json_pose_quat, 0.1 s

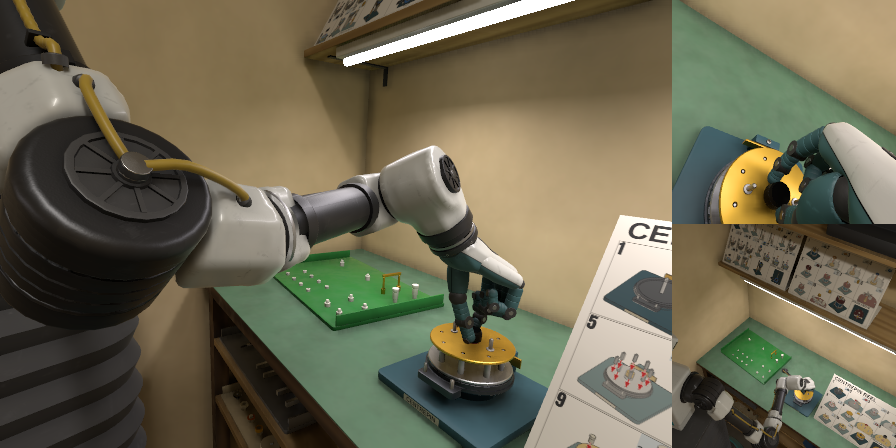R 426 -490 97, 0 0 -100, 87 -50 0, 4, tips 3 34 124, 25 60 125, 7 45 70, -10 42 62, -21 41 55. Base. Camera -58 -657 323, 74 64 -19, 66 -75 4
{"arm": {"position": [0.426, -0.490, 0.097], "rotation": [0.001, 0.866, 0.499, 0.002], "gripper": 0.004, "thumb": [0.003, 0.034, 0.124], "index": [0.025, 0.060, 0.125], "middle": [0.007, 0.045, 0.070], "ring": [-0.010, 0.042, 0.062], "little": [-0.021, 0.041, 0.055]}, "base": [0.000, 0.000, 0.000]}

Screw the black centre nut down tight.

{"arm": {"rotation": [0.001, 0.867, 0.499, 0.001], "gripper": 0.000, "thumb": [0.015, 0.040, 0.122], "index": [0.019, 0.052, 0.122], "middle": [0.007, 0.045, 0.069]}}
